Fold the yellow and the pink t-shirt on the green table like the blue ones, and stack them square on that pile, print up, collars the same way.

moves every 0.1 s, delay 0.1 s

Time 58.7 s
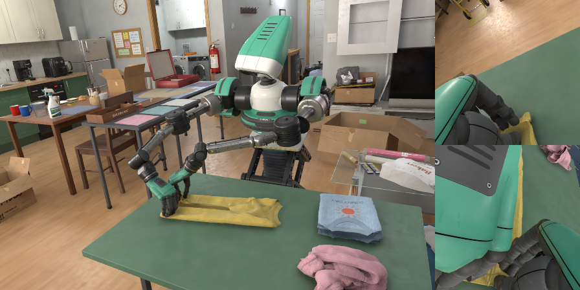C520 R443653500500600500584500446004t515534626i521554626m504553626r487552622l472551610e447594587 L451652526500600500599500483005t515466626i521448626m504444626r487450622l472444609e557593522

Ri500494499m500494500r500496500 Lt500496499i500503499m500507499l501505500
Rt500506498i500496499m500498499 Lt501490497i499505498m501503498l501505500
Rt500513497m501498499 Lt501484495i499508497m501505497
Rt501519495i499495498m501497498 Lt502478493i499509496m501505497
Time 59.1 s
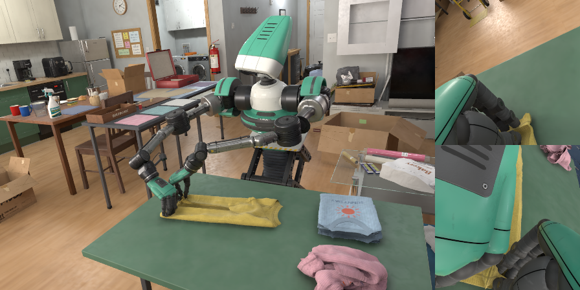C520 R444653499500600500584500446002t515532626i521550625m504549626r487548622l472549610e448594587 L451652526500600500599500483003t514466626i521450625m504447626r487453622l473450609e557593522

Rt501522493i499493497m501495497 Lt502477492i499510496m500506497
Rt501521493 Lt502478493
hold
hold
Lt502478493
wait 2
R502496499 L503497498
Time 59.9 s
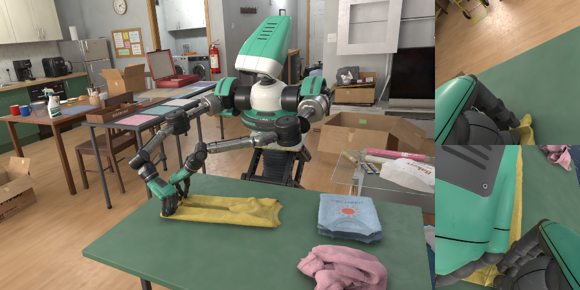C520 R444653499500600500584500446000t516535625i522551626m504550626r487547622l472549610e448594587 L451652526500600500599500483001t514465626i521451625m503447625r487453622l473451609e557593522

R505490499e495493503 L505490497500500501500
R507483498e494490504 L507483496500500502500
R509478498e495490504 L508479497501500502500m501505498
R511475498e497490503 L511477497501500502500
